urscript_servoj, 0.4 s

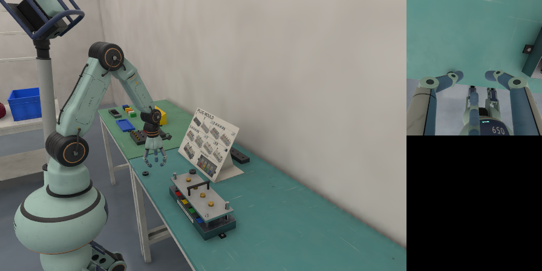R joints -19 21 126 -7 26 138, 353 128 95, 1 -1 -100, -38 -93 0, 47, tips 0 -32 147, 27 16 146, -27 16 147. Torso joints 280. Base. Camera -20 -1075 765, 44 81 -39, 88 -48 -2
servoj([-0.3380, 0.3634, 2.1918, -0.1203, 0.4594, 2.4002])
rq_move(170)
set_thumb([0.000, -0.032, 0.147])
set_index([0.027, 0.016, 0.146])
set_middle([-0.027, 0.016, 0.147])
set_torso([0.280])
set_base([0.000, 0.000, 0.0000])

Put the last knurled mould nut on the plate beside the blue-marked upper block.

servoj([-0.5241, 0.4387, 2.2316, -0.2094, 0.3549, 2.3131])
rq_move(169)
set_index([0.027, 0.015, 0.146])
set_middle([-0.027, 0.015, 0.147])
